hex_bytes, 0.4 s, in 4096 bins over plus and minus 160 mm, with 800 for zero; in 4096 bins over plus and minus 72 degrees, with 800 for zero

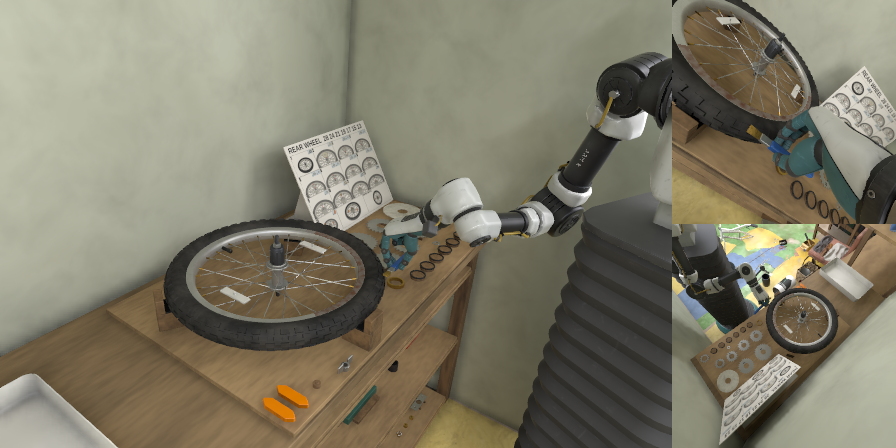R 161 561 930, -2 99 10, -86 -7 50, 9, tips 16 33 124, 24 56 125, 7 57 125, -10 43 56, -22 42 51. Base. Camera 1477, 2 45 89, 100 -4 0

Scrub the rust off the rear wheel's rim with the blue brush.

75E69CB068598658F6FFF800800800800800800800800800800800800800800800800800800
